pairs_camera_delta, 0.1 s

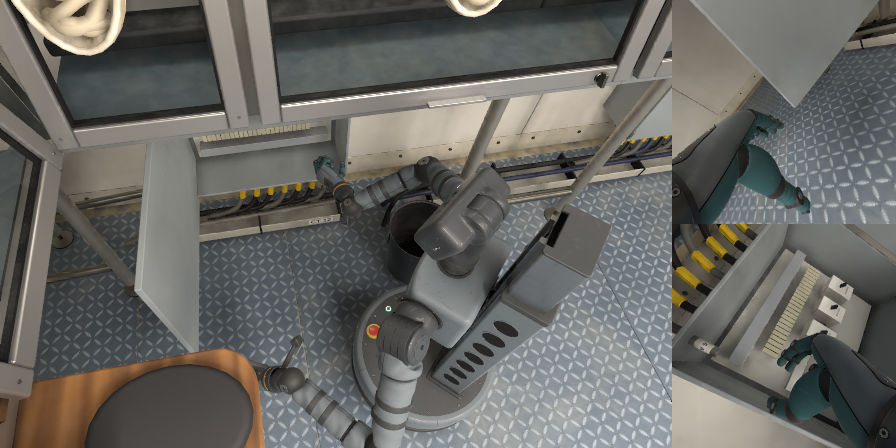R -10 -209 1551, 23 -73 65, -97 -22 9, 44, tips 15 17 124, 24 76 126, 7 76 125, -10 40 66, -21 39 60. L -233 420 1272, -17 47 87, 94 34 1, 96, tips 15 12 123, 21 -106 124, 4 -106 125, -13 -107 122, -28 -104 102. Camera 1642, 3 -51 -86

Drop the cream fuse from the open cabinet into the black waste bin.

R: position x=-1 y=+10 z=+17 rotation rx=+0.0 ry=+0.0 rz=+0.0 grip=+1 thumb thumb_x=+1 thumb_y=+0 thumb_z=+0 index index_x=+0 index_y=+0 index_z=+0 middle middle_x=+0 middle_y=+0 middle_z=+0 ring ring_x=+0 ring_y=+0 ring_z=+0 little little_x=+0 little_y=+0 little_z=+0 | L: position x=-1 y=+10 z=+17
